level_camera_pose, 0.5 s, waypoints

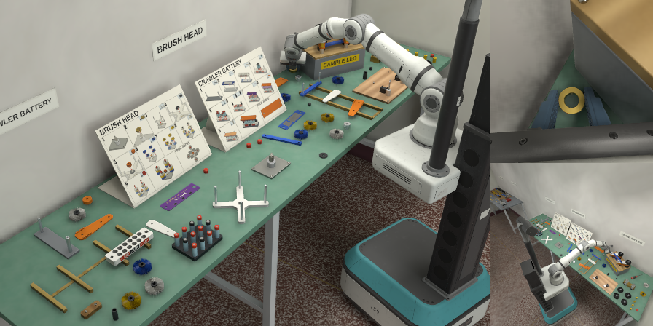R 219 1222 2475, 7 78 62, 99 0 -12, 34. Base. Camera 1239, 0 58 82, 100 0 0
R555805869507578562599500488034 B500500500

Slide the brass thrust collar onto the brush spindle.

R554777836500578562600501500028
